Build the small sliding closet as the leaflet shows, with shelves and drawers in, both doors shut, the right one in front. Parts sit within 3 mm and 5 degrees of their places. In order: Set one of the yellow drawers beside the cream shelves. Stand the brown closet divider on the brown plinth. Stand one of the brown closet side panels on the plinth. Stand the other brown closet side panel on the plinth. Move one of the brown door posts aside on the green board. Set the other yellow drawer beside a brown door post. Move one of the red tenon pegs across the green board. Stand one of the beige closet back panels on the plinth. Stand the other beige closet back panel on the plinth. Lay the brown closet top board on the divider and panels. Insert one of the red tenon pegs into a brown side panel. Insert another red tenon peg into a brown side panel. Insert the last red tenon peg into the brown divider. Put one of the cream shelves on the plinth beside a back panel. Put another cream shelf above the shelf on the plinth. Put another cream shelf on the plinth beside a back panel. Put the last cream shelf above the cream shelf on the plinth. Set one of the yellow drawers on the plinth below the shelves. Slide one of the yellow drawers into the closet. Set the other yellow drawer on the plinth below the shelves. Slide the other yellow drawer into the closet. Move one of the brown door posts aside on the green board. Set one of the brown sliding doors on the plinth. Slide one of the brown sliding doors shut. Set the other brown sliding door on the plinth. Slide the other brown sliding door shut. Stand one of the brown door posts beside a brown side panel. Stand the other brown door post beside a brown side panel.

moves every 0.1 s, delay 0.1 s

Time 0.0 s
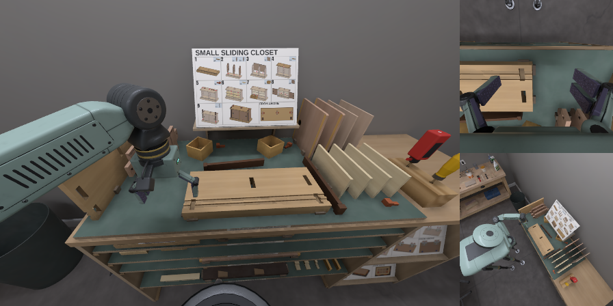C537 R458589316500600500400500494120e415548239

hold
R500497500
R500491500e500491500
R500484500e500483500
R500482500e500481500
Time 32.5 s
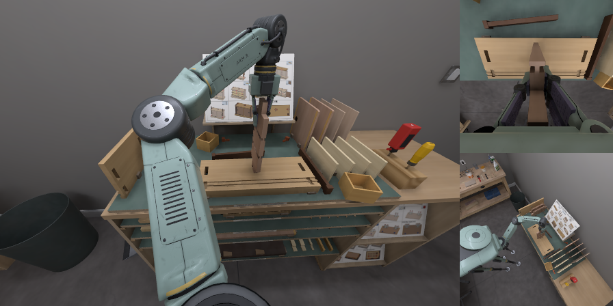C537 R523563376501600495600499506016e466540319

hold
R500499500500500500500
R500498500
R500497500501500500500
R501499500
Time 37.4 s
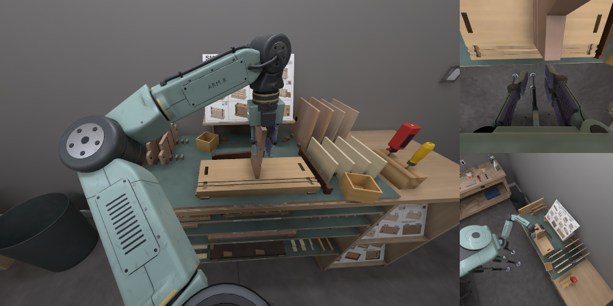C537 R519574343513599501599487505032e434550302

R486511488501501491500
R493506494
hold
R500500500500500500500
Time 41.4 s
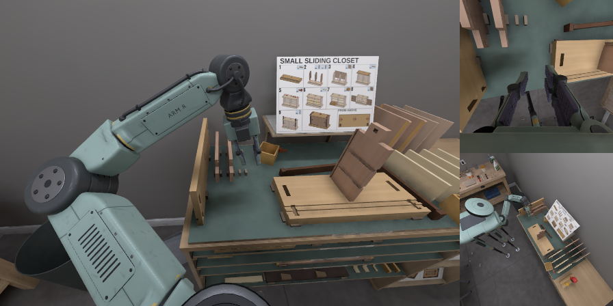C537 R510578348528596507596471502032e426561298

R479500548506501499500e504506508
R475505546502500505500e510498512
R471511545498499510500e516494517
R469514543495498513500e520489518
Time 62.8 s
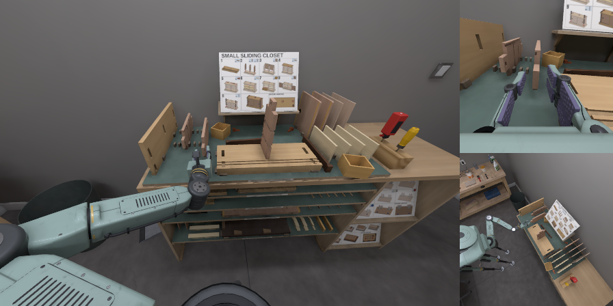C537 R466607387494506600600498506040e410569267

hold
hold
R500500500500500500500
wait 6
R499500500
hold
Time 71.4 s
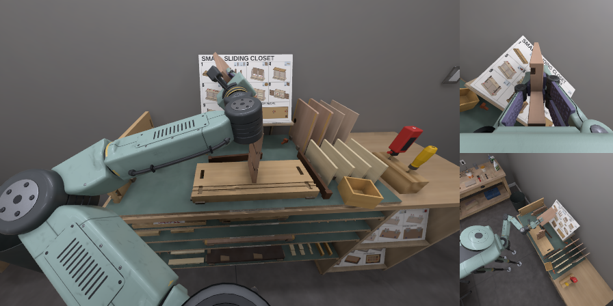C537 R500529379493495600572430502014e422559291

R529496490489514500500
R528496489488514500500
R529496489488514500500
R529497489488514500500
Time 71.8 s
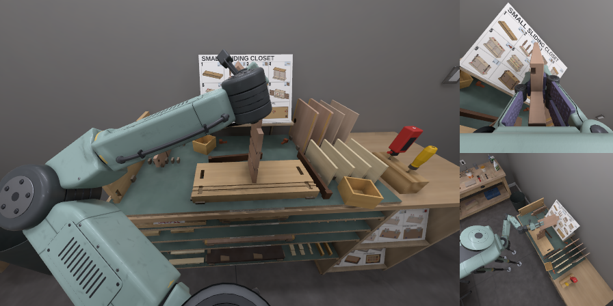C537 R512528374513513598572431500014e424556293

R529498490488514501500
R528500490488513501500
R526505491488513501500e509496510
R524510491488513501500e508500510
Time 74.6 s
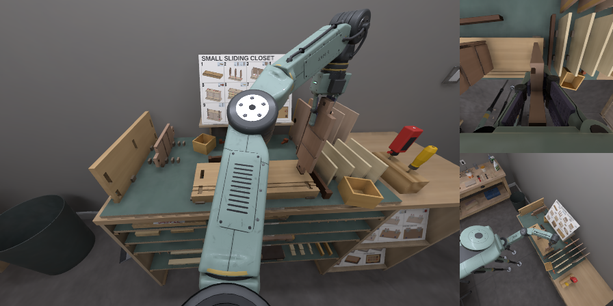C537 R571561373500600496600500506014e508538323

R500500500499500500500
hold
hold
hold
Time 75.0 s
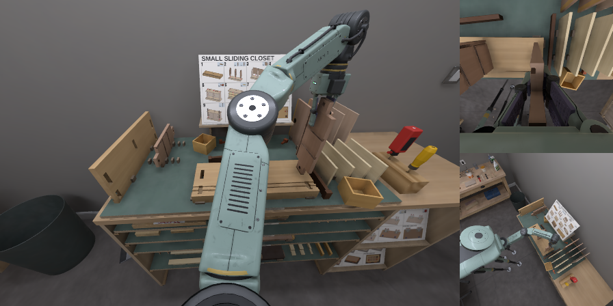C537 R571561373500600495600500506014e508539324

hold
hold
hold
hold
R500500499
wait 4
R499501501
R499503502
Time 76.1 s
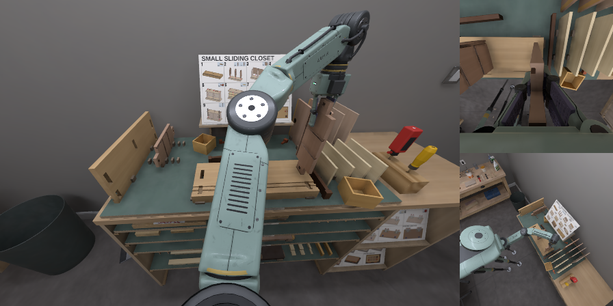C537 R571562373500600495600500506014e508539324

R499505502
R500505500
R500506499
R500500500
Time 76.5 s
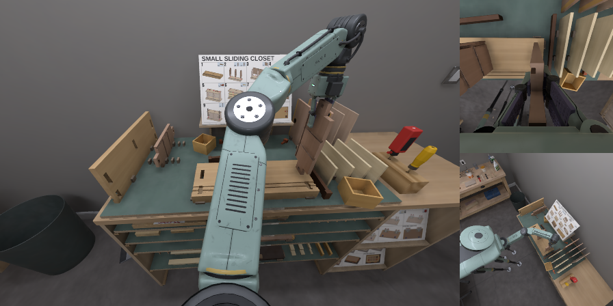C537 R571563374501600495600499506014e507540325

hold
hold
hold
hold
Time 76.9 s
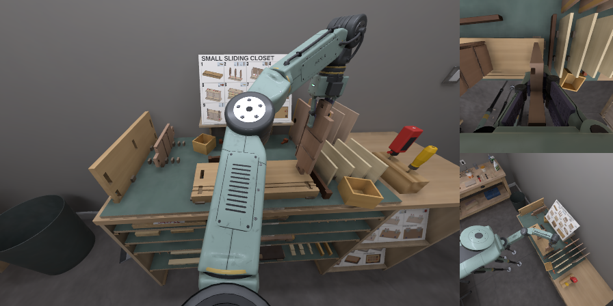C537 R571563374501600495600500506014e507540324

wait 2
R500498499
R500496499
R500497499500500499500
R501500500
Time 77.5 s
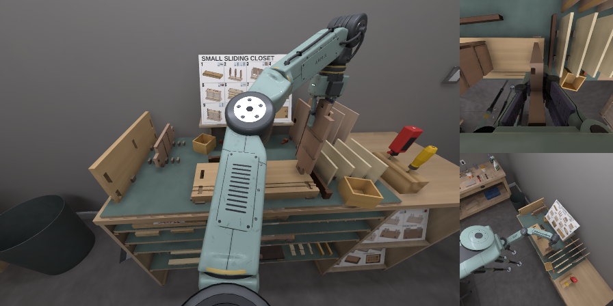C537 R571562373501600495600499506014e507539324

R500503500
R501505500
R500505500
R500500500
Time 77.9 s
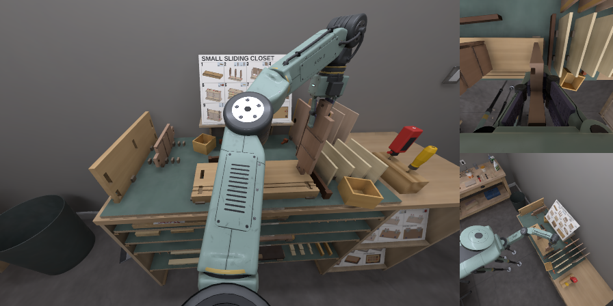C537 R571563373501600495600499506014e507540325

hold
hold
hold
hold
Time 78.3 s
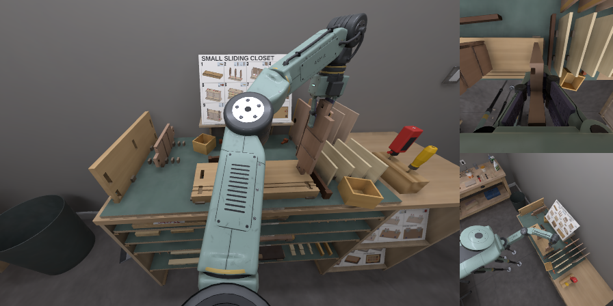C537 R571563373501600495600499506014e507540325

hold
hold
R500498500
R500497501
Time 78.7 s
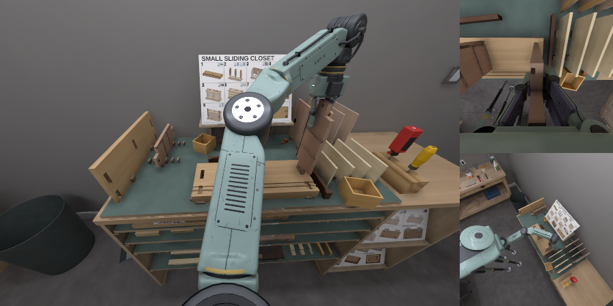C537 R571563374501600495600499506014e507540324

R500498501500500501500
R500502501
R500504501
R500505501
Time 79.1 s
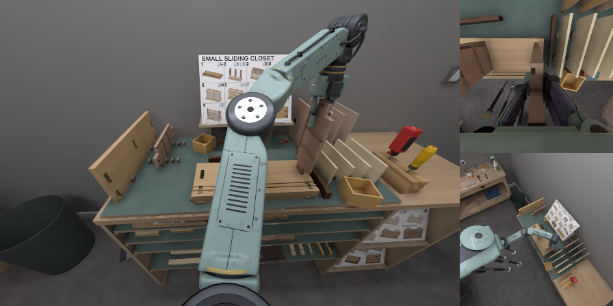C537 R571564374501600495600500506014e508540325

R500505500
R500506500
R500506500
R500505500
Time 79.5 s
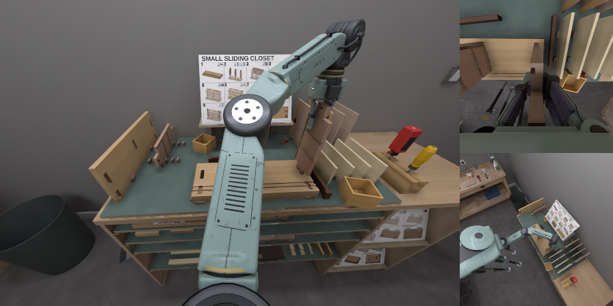C537 R571566374500600495600500506014e506541325

R500505500
R500505500
R500505500
R500505500
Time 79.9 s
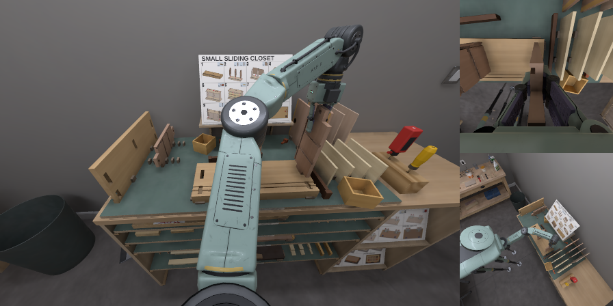C537 R571569374500600495600500506014e505542326

R500505500
R500505500
R500505500
R500506500
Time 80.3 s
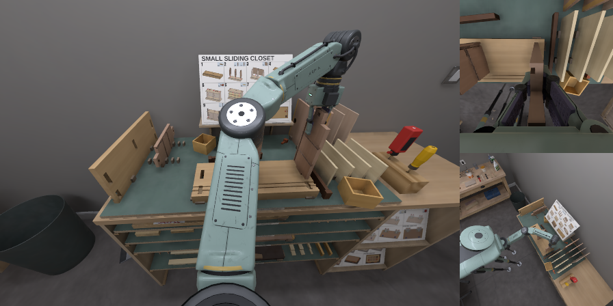C537 R571571374500600495600500506014e504544327

R500505500
R499504500
R499503500
hold
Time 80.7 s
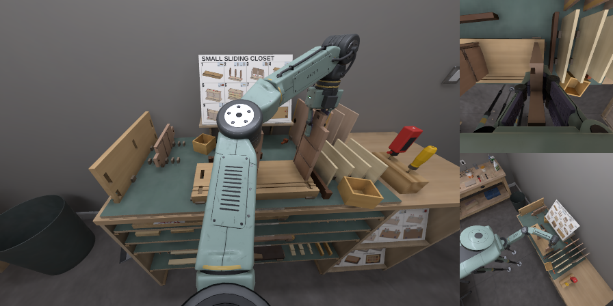C537 R571572374501600495600499506014e503544328

hold
R500500500
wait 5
R500500500500500500522
hold
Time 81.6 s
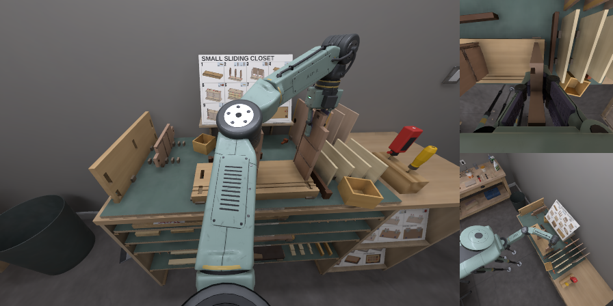C537 R571572374501600495600499506015e503544327

hold
hold
hold
hold
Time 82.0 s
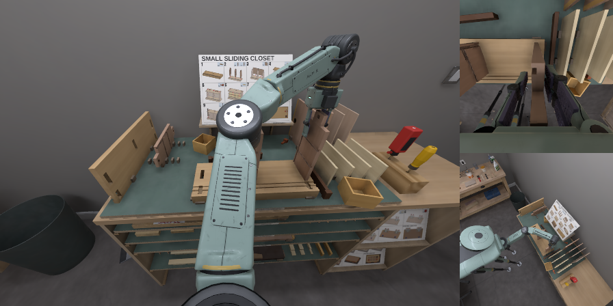C537 R571572374501600495600500506036e503544327

hold
hold
R500500494
R501499486
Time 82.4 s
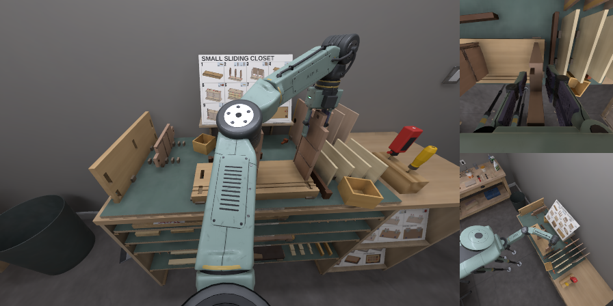C537 R571572373501600495600500506036e502544327

R501497474
R501496464e481493497
R500496459e478491495
R496496459500500499504
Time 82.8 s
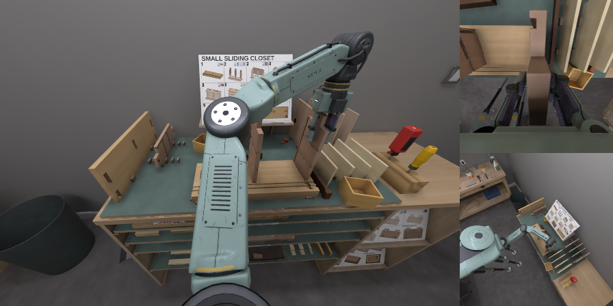C537 R571571360501600496600500506036e495542326

R488498462501499498500
R480501467503498497500
R470504472504498495500e450498489
R461505478505497494500e442501485
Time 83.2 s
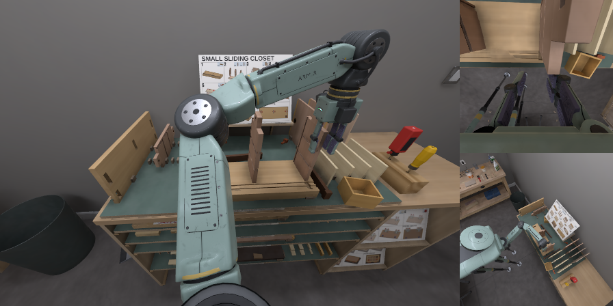C537 R562571344506600502599494508040e478540323

R453507482507497493500e436507482
R448509485508497493500e432514478
R445510486508497492500e432521473
R447509487508496493500e437525469
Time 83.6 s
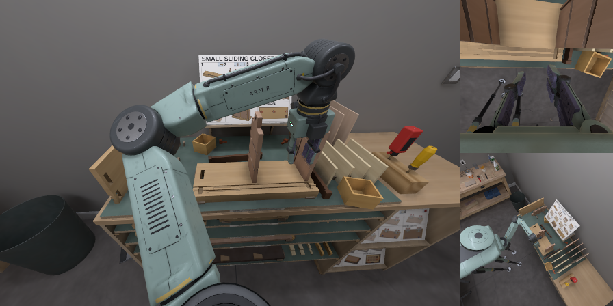C537 R543575338516598514598483511040e450546314

R446510487508496494500e440528465
R446510489508496496500e447528462
R444511492508494500500e456523460
R445512497507491506500e466514462
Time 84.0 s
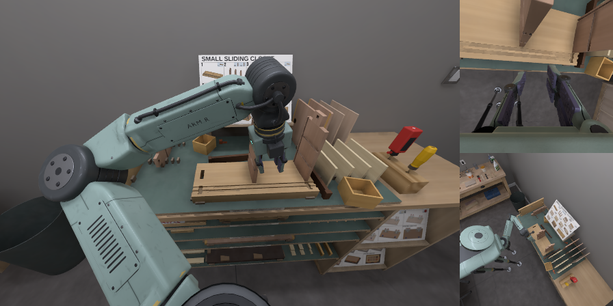C537 R520579333520594528596475515040e427557297

R452514507507489509500e478505469
R457517519508488510500e486501476
R465519533509487509500e493500487
R473520543510486507500e499499496
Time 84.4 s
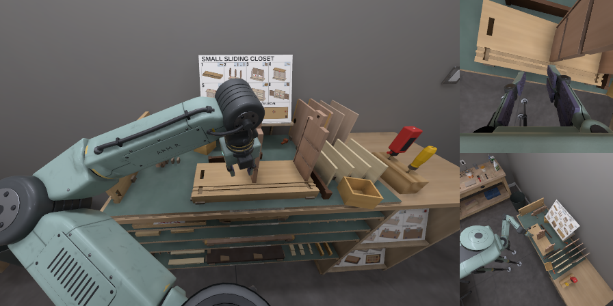C537 R500587343501591542594485531040e420559287

R477521548511486506500e502499502
R476521549512486506500e503498504
R475520546512487506500
R474518541512489506500
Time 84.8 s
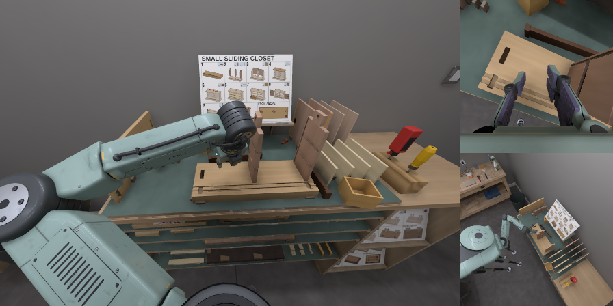C537 R492595360486584553588487545040e420559288

R470517535513492506500
R466514527514495506500
R461511517515500507500
R457509511516503508500e477516459
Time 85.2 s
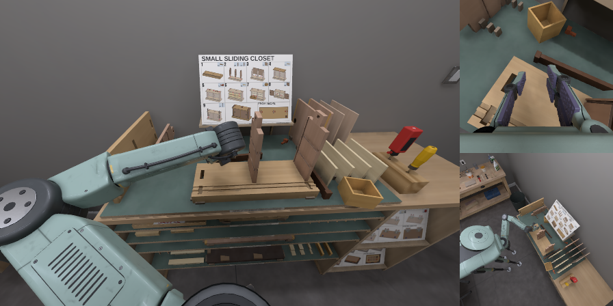C537 R477601371474570566586485549040e416564283

R454507503516506508500e476519446
R453505498516509508500
R452504496515510508500
R452504496515509508500
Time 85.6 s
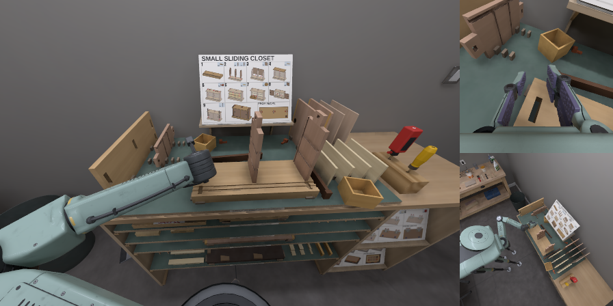C537 R455603371477548585593487533040e407574258

R452504496516509508500
R453504496516509508500
R451505495516509508500
R452505495515510508500
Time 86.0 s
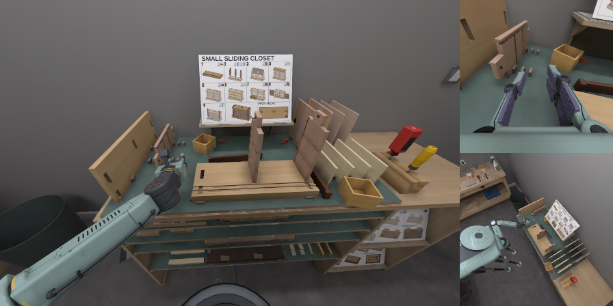C537 R435605369484525596598492518040e408590231

R455504495514509508500
R457504495514508507500
R468504496511506505500
R479503498507504504500
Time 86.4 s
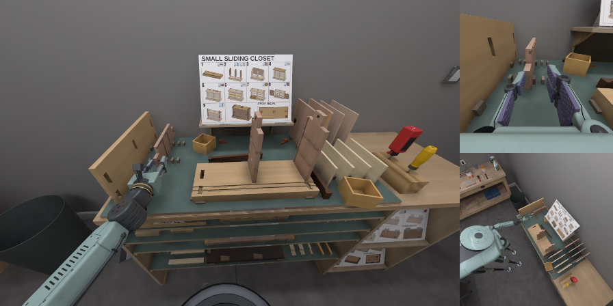C537 R420606367493507600600499507040e413603217

R491501499503502502500
hold
hold
hold
hold
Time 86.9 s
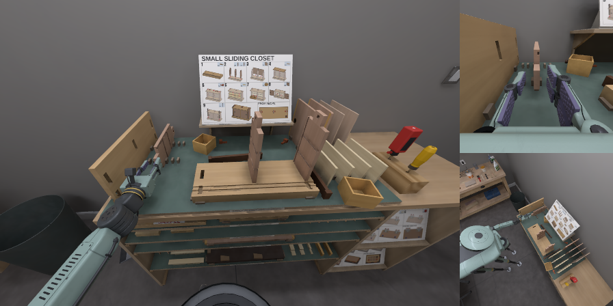C537 R418607367494505600600500506040e414605216

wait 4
R500500501
hold
hold
hold
R500500505
